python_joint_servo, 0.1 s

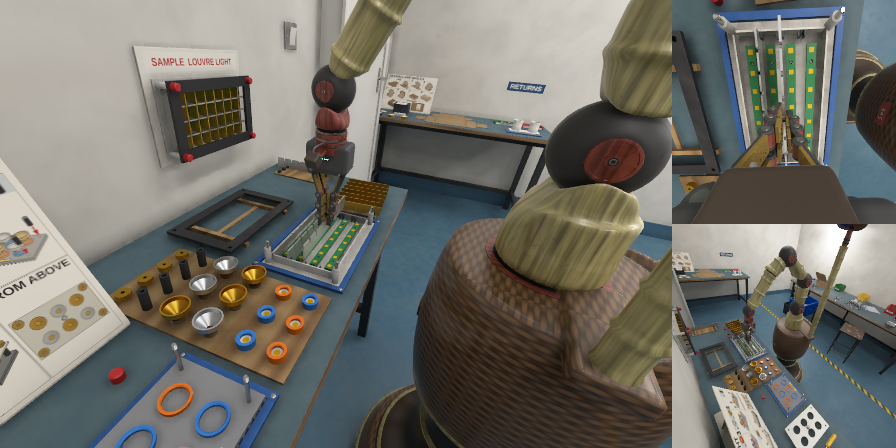R joints -1 -2 43 108 -5 30 86, 457 -2 73, 2 -4 -100, -99 -17 -1, 2. Torso joints 140. Base. Camera 149 530 412, 41 -76 -50, -86 -50 7
arm.servo_j([-0.021, -0.032, 0.753, 1.882, -0.087, 0.520, 1.500])
arm.gripper.move(0.002)
torso.move(0.140)
base.move(0.000, 0.000, 0.000)

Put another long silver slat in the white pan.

arm.servo_j([-0.020, -0.029, 0.753, 1.879, -0.088, 0.522, 1.510])
arm.gripper.move(0.000)
